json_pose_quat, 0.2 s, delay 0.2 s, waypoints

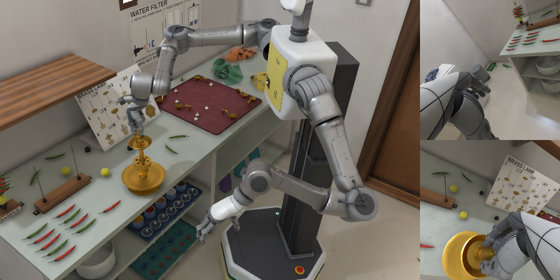R 661 12 278, -14 31 -94, 38 -86 -34, 23, tips 15 29 134, 26 68 135, 7 69 135, -11 46 60. L 421 501 223, 0 0 -100, -99 -17 0, 104, tips 9 10 133, 25 -112 135, 7 -113 135, -11 -113 131. Base. Camera 601 1301 1189, -14 -79 -60, -99 16 2
{"right": {"position": [0.661, 0.012, 0.278], "rotation": [0.170, -0.963, -0.206, 0.034], "gripper": 0.023, "thumb": [0.015, 0.029, 0.134], "index": [0.026, 0.068, 0.135], "middle": [0.007, 0.069, 0.135], "ring": [-0.011, 0.046, 0.060]}, "left": {"position": [0.421, 0.501, 0.223], "rotation": [0.001, 0.765, -0.644, 0.000], "gripper": 0.104, "thumb": [0.009, 0.010, 0.133], "index": [0.025, -0.112, 0.135], "middle": [0.007, -0.113, 0.135], "ring": [-0.011, -0.113, 0.131]}, "base": [0.000, 0.000, 0.000]}

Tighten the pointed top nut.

{"right": {"position": [0.659, 0.011, 0.278], "rotation": [0.168, -0.969, -0.180, 0.033], "gripper": 0.008, "thumb": [0.013, 0.040, 0.131], "index": [0.025, 0.063, 0.134], "middle": [0.007, 0.065, 0.134], "ring": [-0.011, 0.045, 0.061]}, "left": {"position": [0.422, 0.500, 0.223], "rotation": [-0.001, 0.765, -0.645, 0.000]}}
